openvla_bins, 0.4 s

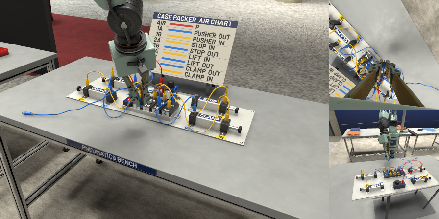R -86 -38 937, 3 60 80, -95 28 -17, 12. Camera 567, 3 -87 -49

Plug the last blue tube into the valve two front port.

144 124 143 168 140 167 0
